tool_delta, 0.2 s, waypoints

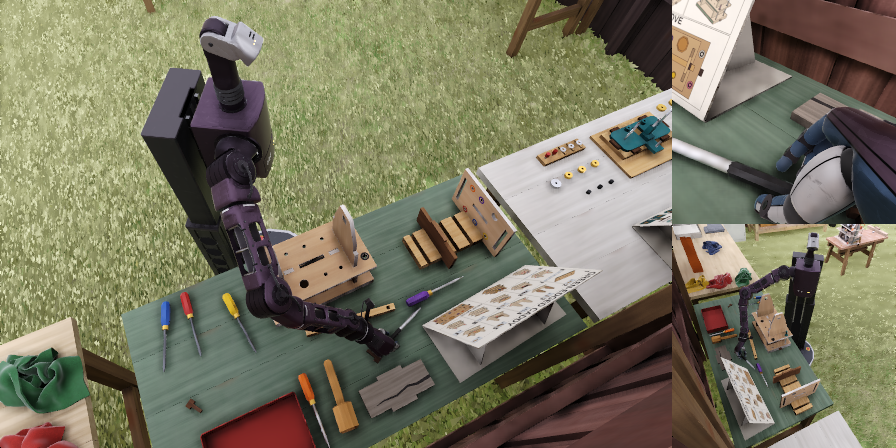R 182 1287 336, 39 86 32, 69 -5 -72, 14, tips 14 21 105, 13 58 105, 6 37 62, -9 33 55, -18 33 49. Base. Camera 1300, 1 87 50, 100 -1 0

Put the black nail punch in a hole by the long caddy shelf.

R499500503500500500501t498499499i500500500m500500500r500500500l500500500 B500500500
